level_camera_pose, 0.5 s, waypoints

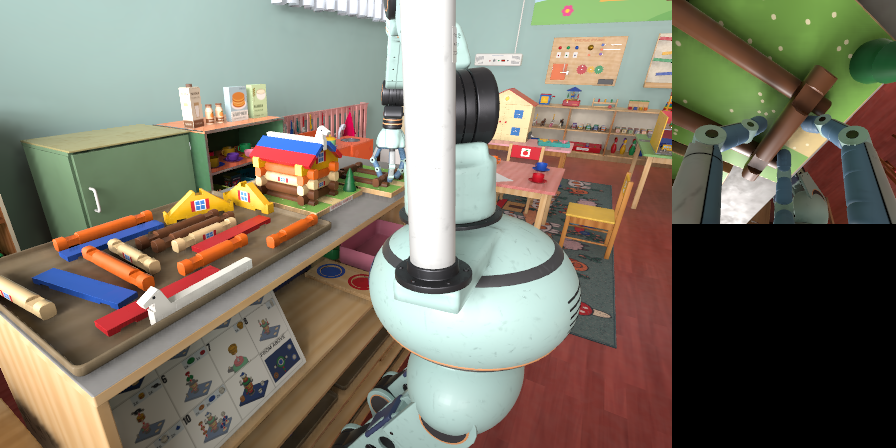R 174 337 1185, 0 100 -1, 85 0 -52, 45, tips 0 -30 146, 26 16 147, -26 15 147. Base. Camera 1197, 0 40 92, 100 -1 0
R543584546500600499585500448045t500500500i500500500m500500500 B500500500

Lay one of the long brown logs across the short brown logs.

R539539543500600499593500462045
